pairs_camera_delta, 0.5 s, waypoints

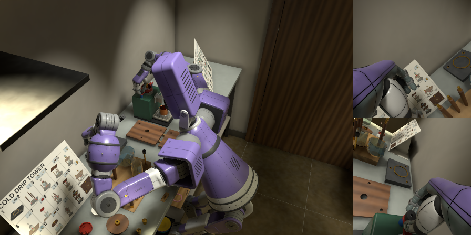R -218 -162 1920, -1 77 64, -74 42 -52, 17, tips 15 31 125, 24 63 125, 7 64 126, -10 40 66. L -335 124 1308, -1 77 64, 85 34 -40, 43, tips 15 -18 124, 24 -75 126, 6 -76 125, -10 -40 66. Base. Camera 1313, 1 -77 -64

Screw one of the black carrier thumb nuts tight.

R: position x=+1 y=+1 z=-1 rotation rx=-0.3 ry=+42.1 rz=+34.6 grip=-17 thumb thumb_x=+4 thumb_y=+32 thumb_z=-15 index index_x=-2 index_y=-15 index_z=-6 middle middle_x=-1 middle_y=-18 middle_z=-9 ring ring_x=+0 ring_y=+0 ring_z=-4 | L: position x=+1 y=+0 z=+0 grip=-1 thumb thumb_x=+0 thumb_y=-1 thumb_z=+0 index index_x=+0 index_y=+1 index_z=+0 ring ring_x=+0 ring_y=+0 ring_z=+0 | base forward=+0 left=+0 turn_left=+0.0
